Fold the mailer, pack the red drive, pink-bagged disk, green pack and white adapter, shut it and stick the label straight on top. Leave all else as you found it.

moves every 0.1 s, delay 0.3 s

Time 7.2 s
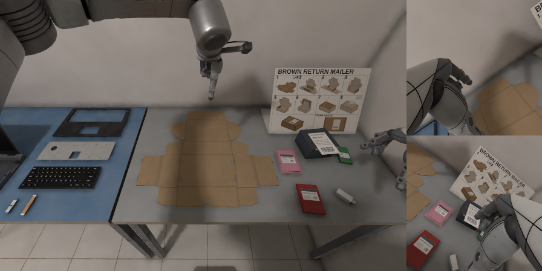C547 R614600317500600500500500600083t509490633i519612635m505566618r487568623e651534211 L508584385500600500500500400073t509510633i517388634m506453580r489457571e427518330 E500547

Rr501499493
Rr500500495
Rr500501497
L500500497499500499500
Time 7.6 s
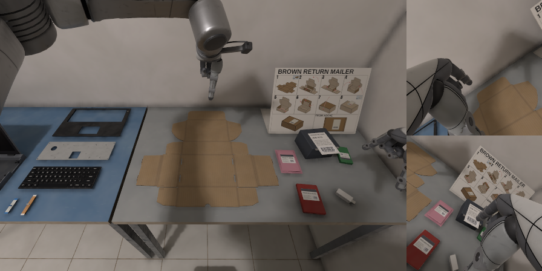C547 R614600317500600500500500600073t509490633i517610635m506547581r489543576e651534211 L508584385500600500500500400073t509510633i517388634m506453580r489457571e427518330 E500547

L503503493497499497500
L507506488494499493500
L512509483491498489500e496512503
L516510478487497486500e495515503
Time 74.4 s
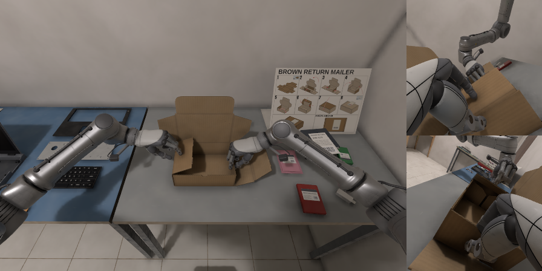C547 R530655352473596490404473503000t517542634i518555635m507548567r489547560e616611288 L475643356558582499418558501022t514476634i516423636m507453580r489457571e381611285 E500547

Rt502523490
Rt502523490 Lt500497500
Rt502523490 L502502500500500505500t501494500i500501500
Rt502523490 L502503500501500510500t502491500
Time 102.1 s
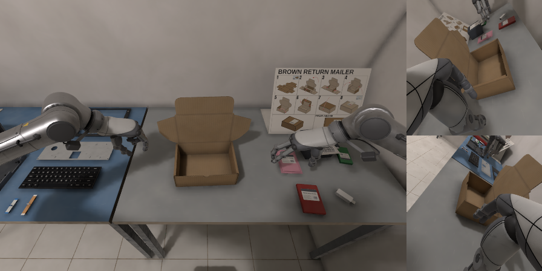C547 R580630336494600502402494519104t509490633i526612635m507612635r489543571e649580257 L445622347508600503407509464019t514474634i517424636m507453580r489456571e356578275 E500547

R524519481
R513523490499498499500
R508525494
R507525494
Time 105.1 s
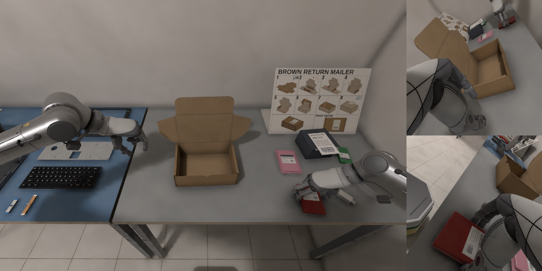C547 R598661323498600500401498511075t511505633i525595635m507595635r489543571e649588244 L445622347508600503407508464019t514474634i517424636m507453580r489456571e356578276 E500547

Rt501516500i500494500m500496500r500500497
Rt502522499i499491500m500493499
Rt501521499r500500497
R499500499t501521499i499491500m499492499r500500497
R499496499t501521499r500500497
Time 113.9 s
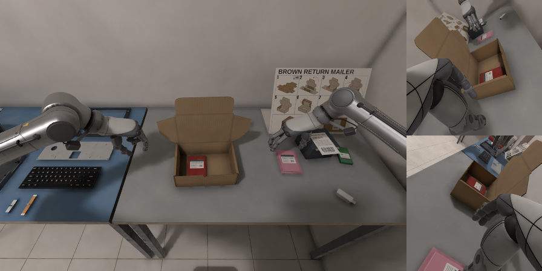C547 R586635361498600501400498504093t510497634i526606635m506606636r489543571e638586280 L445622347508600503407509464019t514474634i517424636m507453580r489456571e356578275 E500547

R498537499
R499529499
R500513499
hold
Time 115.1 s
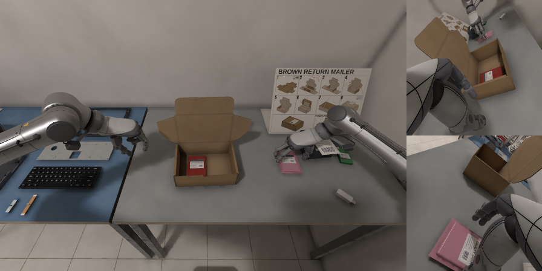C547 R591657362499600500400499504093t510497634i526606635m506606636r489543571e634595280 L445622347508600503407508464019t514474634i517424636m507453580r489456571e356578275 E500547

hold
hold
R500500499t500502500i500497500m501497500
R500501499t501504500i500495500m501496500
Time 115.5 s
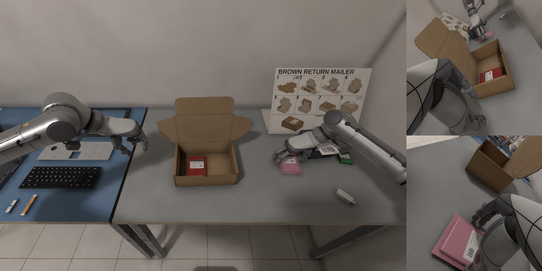C547 R591660362499600500400499504093t510497634i526606635m506606636r489543571e633596280 L445622347508600503407508464019t514474634i517424636m507453580r489456571e356578275 E500547

Rm500496500
Rt501504500i500496500m500496500
Rt501504500i500495500m500496500
Rt501504500m500495500
Rt501504500i500495500m500495500
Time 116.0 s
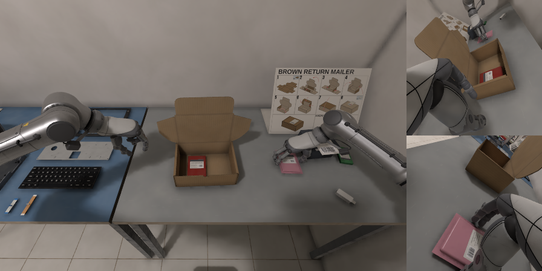C547 R591660362499600500400499504085t510500634i526601636m507602636r489543571e633597280 L445622347508600503407508464019t514474634i517424636m507453580r489456571e356578275 E500547

Rt500498500i500495500m500495500
Rm500495500
Ri500495500m500495500
Ri500495500m500495500
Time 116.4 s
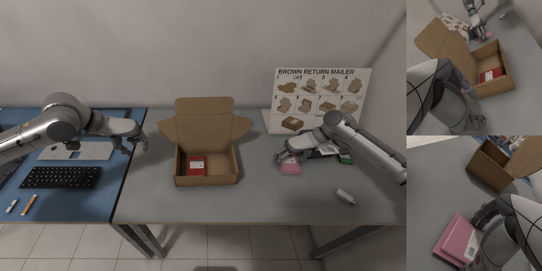C547 R591660362499600500400499504076t511504634i526596635m507596636r489543571e633597280 L445622347508600503407508464019t514474634i517424636m507453580r489456571e356578275 E500547

Ri500495500m500495500
Ri500495500m500495500
Ri500495500m500495500
Ri500501500m500495500
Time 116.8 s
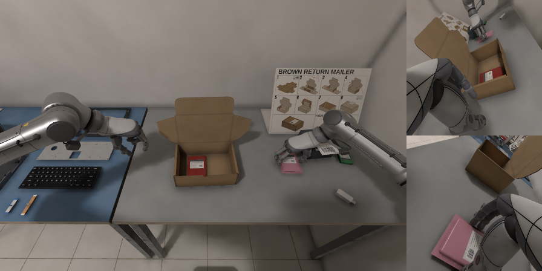C547 R591660362499600500400499504074t510501634i526590635m507591636r489543571e633596280 L445622347508600503407508464019t514474634i517424636m507453580r489456571e356578275 E500547

Rm500494500
Rt500501500i500499500m500499500
Rt500512501i499493500m500495499r500500499
Rt501524500i499488499m500490497r500500497
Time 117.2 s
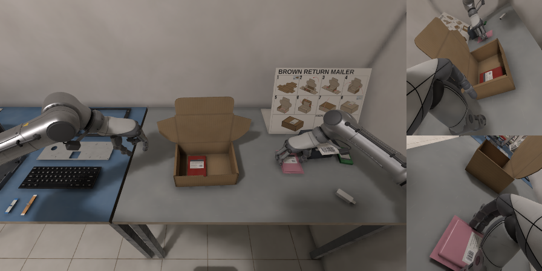C547 R591660362499600500400499504072t510500634i526589636m507587636r489543571e633596280 L445622347508600503407509464019t514474634i517424636m507453580r489456571e356578275 E500547

Rt502533498i499485498m499485496
R501500499t501531498r500500497
Rt501531498i499485498m499483496r500500497
Rt501531498r500500497
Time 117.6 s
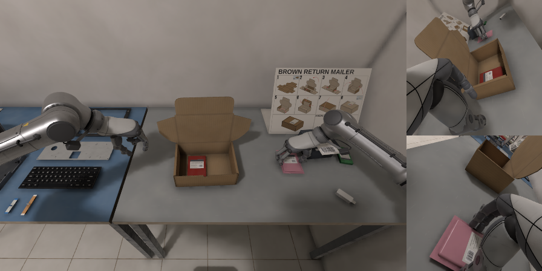C547 R591660362499600500400499504068t511502634i526586636m507587636r489543569e633596280 L445622347508600503407508464019t514474634i517424636m507453580r489456571e356578275 E500547

Rt501531498r500500497
Rt501531498r500501497
Rt501531498r500501497
Rt501531498r500501497
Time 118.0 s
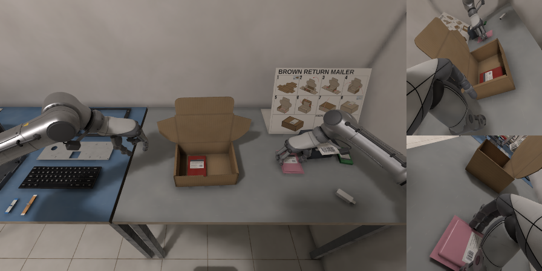C547 R591660362499600500400499504067t511503634i526586636m507587636r489543565e633596280 L445622347508600503407509464019t514474634i517424636m507453580r489456571e356578275 E500547

R501499499t501531498
R501496499t501531498r500501498
R500490499t501531498
R500480499t501528497i499486498m500485496r500502499
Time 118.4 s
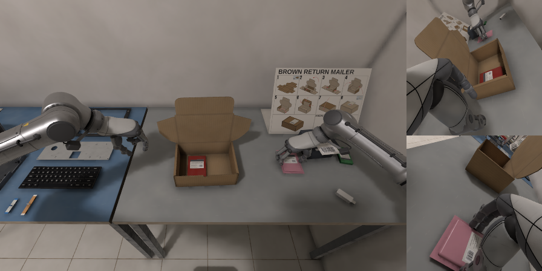C547 R592660362499600500400499504067t511503634i526585636m507587636r489545562e633596280 L445622347508600503407509464019t514474634i517424636m507453580r489456571e356578275 E500547

R500470500t501528496i499486497
R500477499t502529496
Rt502529496
Rt502529497
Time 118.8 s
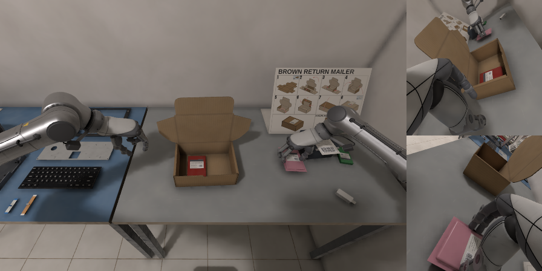C547 R591652362499600500400499504058t512508635i526581635m507583635r489547560e635593279 L445622347508600502407508464019t514474634i517424636m507453580r489456571e356578275 E500547

Rt502529497
R499495499t502529497
R497477499t502529497
R493460498t502529497
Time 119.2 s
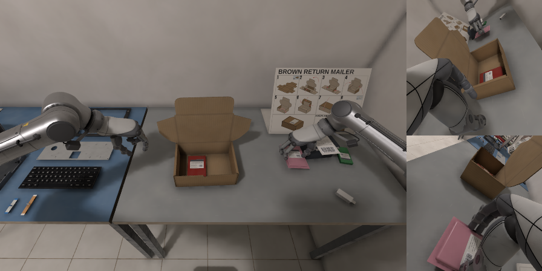C547 R592650362499600500400499504058t511507634i526581635m507583635r489547560e636592279 L445622347508600503407508464019t514474634i517424636m507453580r489456571e356578275 E500547

R480463497500499500500t502529497
R467477496t502529497
R457488495t502529497
R451495494500499500500t502529497
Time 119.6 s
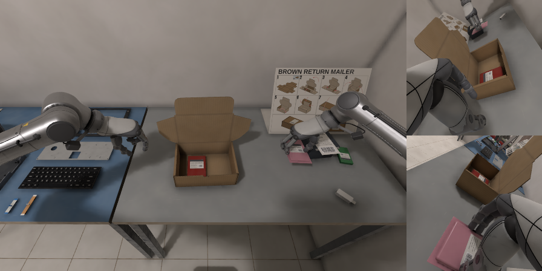C547 R587638361499600501400499504058t511507634i526581635m507583635r489547560e637587280 L445622347508600503407508464019t514474634i517424636m507453580r489456571e356578275 E500547

R449497494t502529497e486508516
R449497494500499501500t502529497
R449496494t502530497
R450496493t502530497
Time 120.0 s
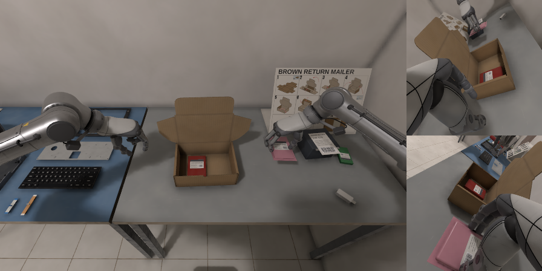C547 R567635359500600500400500503059t511507634i526581635m507583635r489547560e633590285 L445622347508600502407508464019t514474634i517424636m507453580r489456571e356578275 E500547

R450496493t502530497
R449497494500499500500t502530497
R449497494t502530497
R450497494501499501500t502530497
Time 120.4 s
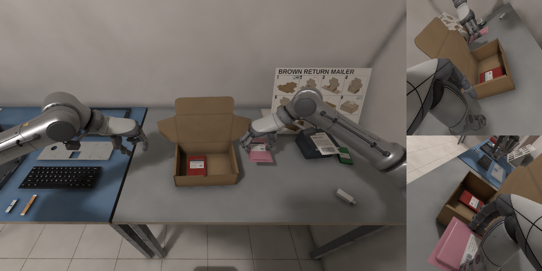C547 R544633357499600500400499502059t511507634i526581635m507583635r489547560e625594293 L445622347508600503407508464019t514474634i517424636m507453580r489456571e356578275 E500547

R450497494501499501500t502530497
R450499494t502530497
R451503496t502530497
R451507498501499501500t502530497
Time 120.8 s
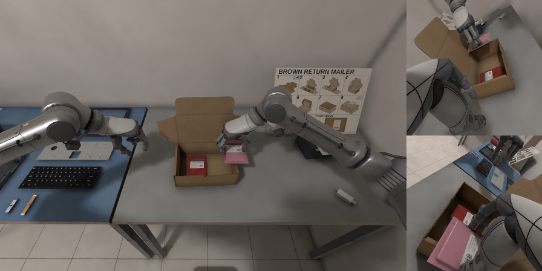C547 R522633355499600500400499501059t511507634i526581635m507583635r489547560e612599302 L445622346508600503407508464019t514474634i517424636m507453580r489456571e356578275 E500547

R451509498t502530497
R454511499t502530497
R473520499t502530497
R492530499t502530497
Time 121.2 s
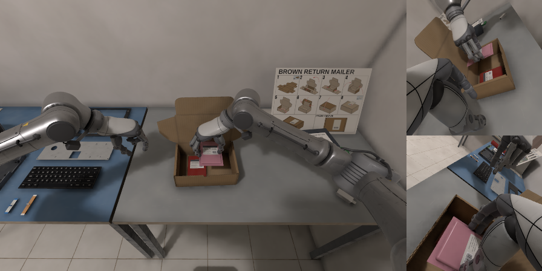C547 R499636354499600500400499499059t511507634i526581635m507583635r489547560e596603310 L445622346508600503407508464019t514474634i517424636m507453580r489456571e357578275 E500547

R502534499t502530497
R503531499t502530497
R502523499t502530497
R501514499t502530497
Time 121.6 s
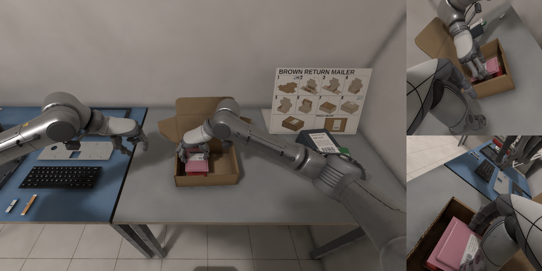C547 R492648355499600500400499500059t511507634i526581635m507583635r489547560e589608309 L445622346508600503407509464019t514474634i517424636m507453580r489456571e357578275 E500547

R500505499t502530497
Rt502530496
Rt502530496
Rt502530496
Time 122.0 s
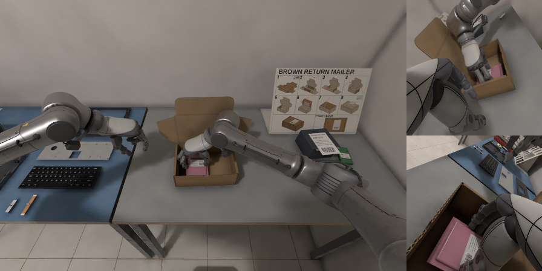C547 R492655355499600501400499500059t511507634i526581635m507582635r489547560e589611307 L445622347508600503407509464019t514474634i517424636m507453580r489456571e357578275 E500547

R501499499t502530497
Rt502530497
Rt502530497
Rt502530497
Rt502529497
R501500499t501524498i499493499m499491497r500499502
Rt500511500i499505501m499504500r500498506
R500500498t500499500i500516501m499514500r500498507
Rt499496500i500517500m500516500r500499506
Rt499493499i500515499m500515499r500499506
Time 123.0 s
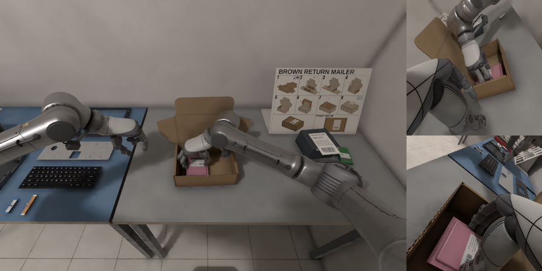C547 R492655355499600501400499500059t511507634i526581635m507583635r489546561e589611307 L445622347508600503407509464019t514474634i517424636m507453580r489456571e357578275 E500547

R501500499t499492499i500505499m500511499r500499504
Rt499494499m500509499
Rt499495499
R500491499i500499500m500503499
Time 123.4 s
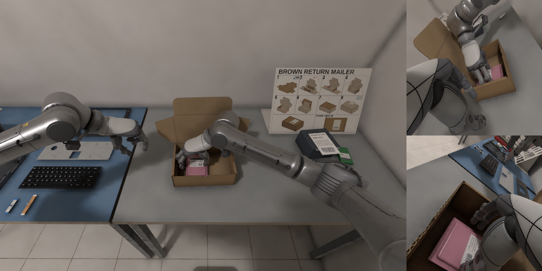C547 R492655355499600500400499500077t511505634i526600635m507598635r489544570e589611307 L445622347508600503407509464019t514474634i517424636m507453580r489456571e357578275 E500547

R500480499t500498500
R501466499t500501500m500499500
R503456499t500503501m500498501
R520466501500505500500m500496501
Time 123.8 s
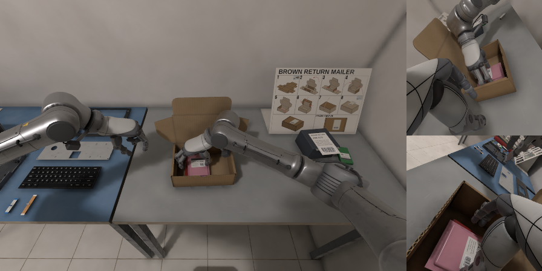C547 R492652354499600500400499500085t510500633i526599635m507604635r489544571e589610308 L445622346508600503407509464019t514474634i517424636m507453580r489456571e357578275 E500547

R540483502499512500500m500496500
R552493502499516500500t500501500m500497500
R555495502500517500500
R554495503500517500500
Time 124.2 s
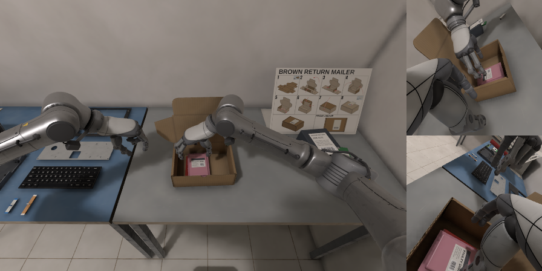C547 R498638355499600501400499505081t511502634i526599635m507601635r489544571e598605307 L446622346508600503407509464019t514474634i517424636m507453580r489456571e357578275 E500547

R553495503500517500500
R552495502500516500500
R553495502500516500500
R553495502500516499500e527495472
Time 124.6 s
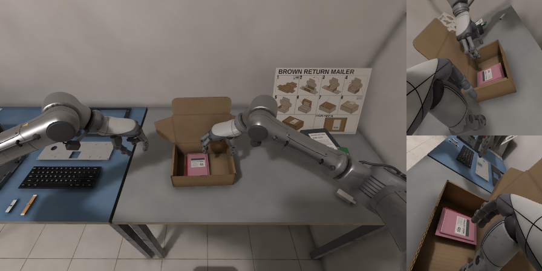C547 R521635356498600501405498531080t511503634i526599635m507599635r489544571e615604295 L445622347508600503407509464019t514474634i517424636m507453580r489456571e356578275 E500547

R553495503500517499500
R552495503500517500500
R552495502500516500500
R552495503500516499500
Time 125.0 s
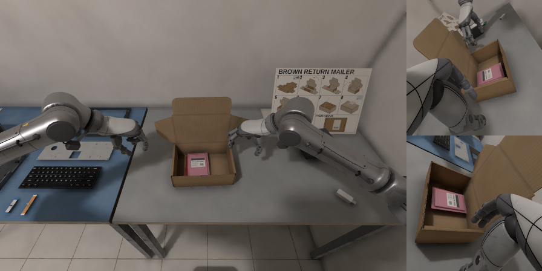C547 R544633358498600502416498554080t511503634i526599635m507599635r489544571e628602282 L445622347508600503407509464019t514474634i517424636m507453580r489456571e356578275 E500547

R553497504500517499500
R552499505500517500500
R552501506500516500500
R552502506500516499500
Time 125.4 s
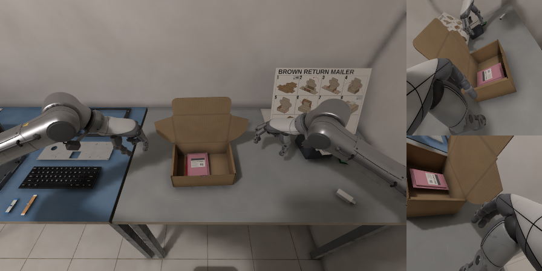C547 R567631359499600502432498573080t511503634i526599635m507599635r489544571e638597269 L445622347508600503407509464019t514474634i517424636m507453580r489456571e356578275 E500547

R551502507500517499500
R551502507501517499500
R551503506501516499500
R552502506500517499500e502501491
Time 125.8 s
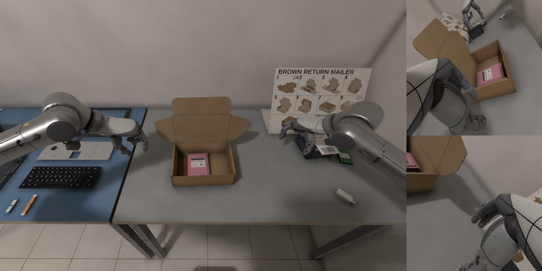C547 R591632362499600502453498588080t511503634i526599635m507599635r489544571e643593260 L445622347508600503407509464019t514474634i517424636m507453580r489456571e356578275 E500547

R552502507500517500500
R551503507500517499500
R551502507501517499500
R551502507501516499500
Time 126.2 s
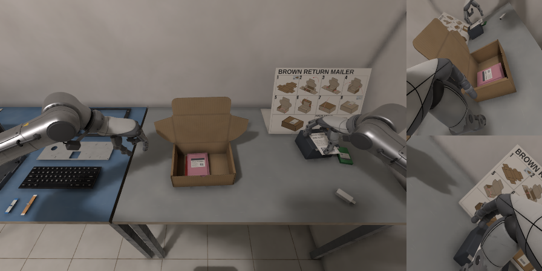C547 R614633366499600502477497597080t511503634i526599635m507599635r489544571e645593255 L445622347508600503407509464019t514474634i517424636m507453580r489456571e356578275 E500547

R551502507500516499500
R550502507500517499500
R549503507501517499500
R533514504501511499500
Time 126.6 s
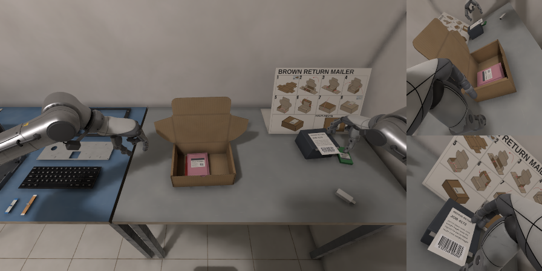C547 R637634369500600503502497600080t511503634i526599635m507599635r489544571e645592255 L445622347508600503407509464019t514474634i517424636m507453580r489456571e356578275 E500547

R512529501500504499500
R500537500
R497537500
R498524499
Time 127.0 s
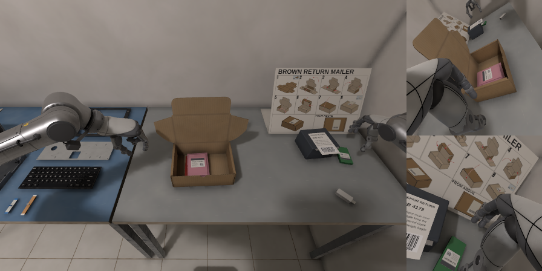C547 R655639371500600503522497598080t511503634i526599635m507599635r489544571e643595257 L445622347508600503407508464019t514474634i517424636m507453580r489456571e356578275 E500547

R499508499
hold
R498499499
Rt500499500i500501500m500501500
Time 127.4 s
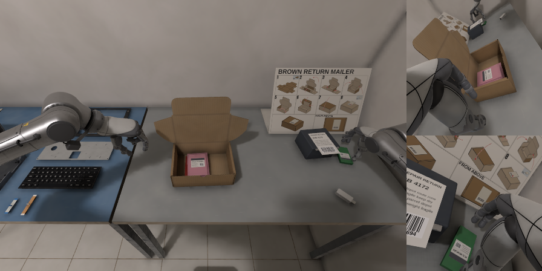C547 R654652371501600503522497598080t511503634i526599635m507599635r489544571e640600257 L445622347508600503407508464019t514474634i517424636m507453580r489456571e356578275 E500547

R500499500t499496500i500504500m500504500
R502498501t499492500i500508500m500508500
R502498500t498490500i500510500m500510500
Rt499491499i500509500m500510500
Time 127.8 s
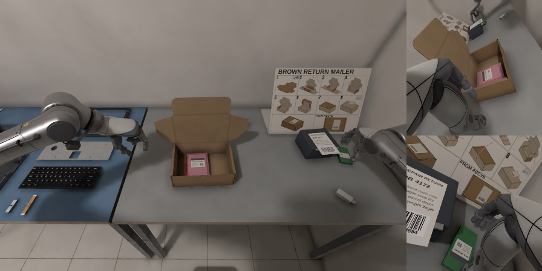C547 R654653371501600503522497598080t511503634i526599635m507599635r489544571e640601257 L445622347508600503407508464019t514474634i517424636m507453580r489456571e356578275 E500547

hold
Ri500502500
hold
hold
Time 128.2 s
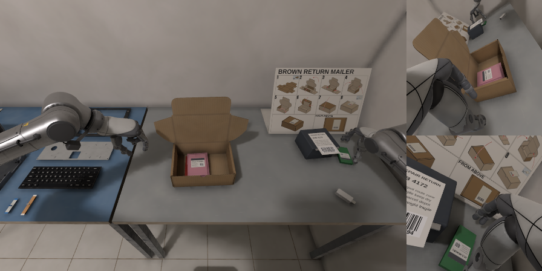C547 R655652372501600503522497598104t509491633i526611635m507611635r489544571e640600257 L445622347508600503407508464019t514474634i517424636m507453580r489456571e356578275 E500547

hold
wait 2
R499510499t501505501i500499500m500497500
R499521499t501508501i500496500m500495500
R500522499i500497500m500495500
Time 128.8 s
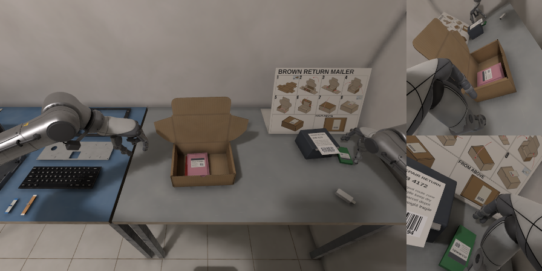C547 R655652372501600503522497598104t509490633i526611635m507613635r489544571e640600257 L445622347508600503407508464019t514474634i517424636m507453580r489456571e356578275 E500547

R500515499t501504500i500501499m500495500
R500508499t501504500i500504498m500495500
Rt501504500m500495500
Rt501506500i500509497m500495500
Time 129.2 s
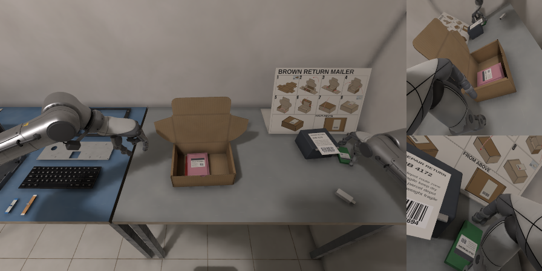C547 R655660372501600503522497598092t510498634i525603637m507608635r489544571e637604258 L445622347508600503407508464019t514474634i517424636m507453580r489456571e356578275 E500547

Rt501506500m500495500
Rt501507501m500495500
Rt500503500m500499500
Rt500509501i501502499m500497500r500500499
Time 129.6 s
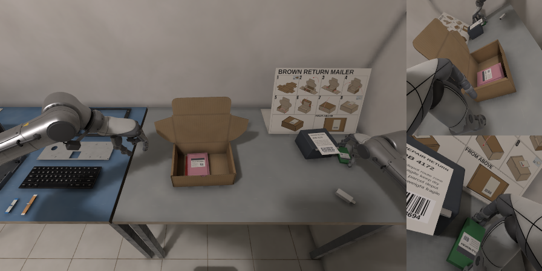C547 R655661372501600502521498598089t510498633i525605637m507602635r489544571e637604259 L445622347508600503407509464019t514474634i517424636m507453580r489456571e356578276 E500547

R500500499t501515501i500499500m500495500r500500497
R500497499t501519501i500498501m500493500
R500492499t501517501m500492500r500500497
R500485499t500515500i500499500m500489499r500500497
R499479498t500513500r500500497
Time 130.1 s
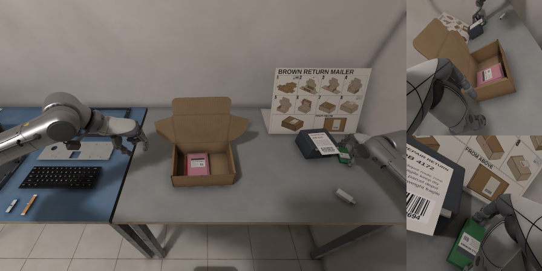C547 R655661372501600502521498598085t511501634i525604637m507601635r489544569e637604259 L445622347508600503407508464019t514474634i517424636m507453580r489456571e356578276 E500547

R499477498t499512500r500500497
R499479499t499513500r500501497
R500487500t499513501r500501497
R499495500t499513501m500489500r500501497
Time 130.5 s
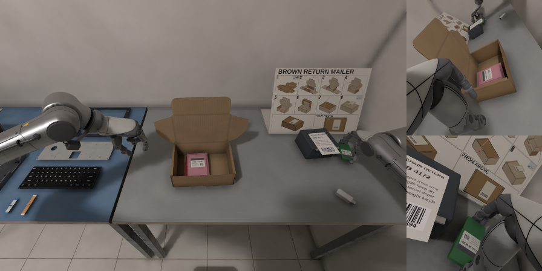C547 R655655372501600503522497598084t511503634i525604637m507602635r489544566e639601257 L445622347508600503407508464019t514474634i517424636m507453580r489456571e356578275 E500547

Rt499514501
Rt499514500r500501498
R499495499500499500500t499513500
R498476498500493500500t499513500r500502499
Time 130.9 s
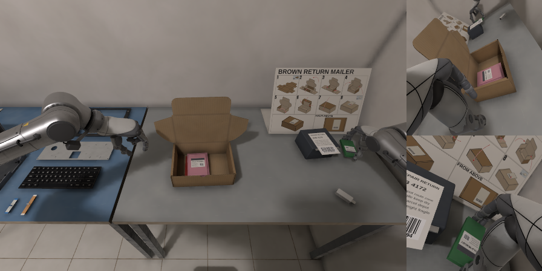C547 R655650372501600503522497598084t511503634i525604637m507602635r489545562e640600257 L445622347508600503407508464019t514474634i517424636m507453580r489456571e356578275 E500547

R493458498500487500500t499513500
R480461496500485500500t499513500
R466474494500484500500t499513500
R456487492500484501500t498513500
